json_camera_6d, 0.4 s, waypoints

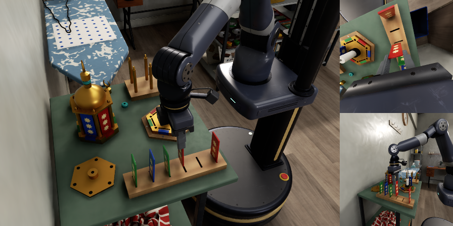R 22 65 731, 7 71 70, 30 65 -70, 37. Base. Camera 683, 0 -73 -68
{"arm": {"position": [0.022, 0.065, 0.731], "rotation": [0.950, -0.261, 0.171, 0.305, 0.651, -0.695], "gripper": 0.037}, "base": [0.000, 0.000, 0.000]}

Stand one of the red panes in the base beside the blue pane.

{"arm": {"position": [-0.036, -0.015, 0.779], "rotation": [0.993, 0.035, -0.117, -0.109, 0.680, -0.725], "gripper": 0.000}, "base": [0.000, 0.000, 0.000]}
